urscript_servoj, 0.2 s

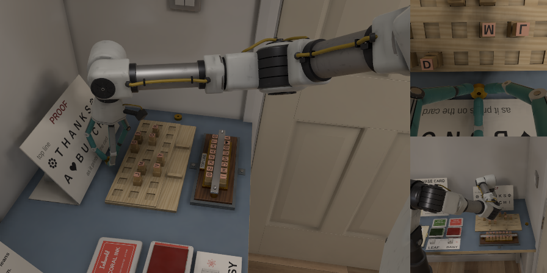R joints 50 28 -59 74 52 -81 -45, 674 -207 40, 11 5 -99, 13 99 6, 17, tips 0 -15 198, 13 9 199, -11 6 199. Torso joints 487. Base. Camera 138 265 691, 36 -68 -64, -86 -50 5
servoj([0.8647, 0.4846, -1.0312, 1.2918, 0.9061, -1.4210, -0.7871])
rq_move(231)
set_thumb([0.000, -0.015, 0.198])
set_index([0.013, 0.009, 0.199])
set_middle([-0.011, 0.006, 0.199])
set_torso([0.487])
set_base([0.000, 0.000, 0.0000])

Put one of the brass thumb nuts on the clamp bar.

servoj([0.8939, 0.5644, -1.0387, 1.4504, 0.9651, -1.5060, -0.8651])
rq_move(253)
set_thumb([0.000, -0.007, 0.196])
set_index([0.003, 0.000, 0.195])
set_middle([-0.004, 0.004, 0.196])
set_torso([0.489])
set_base([0.000, 0.000, -0.0002])
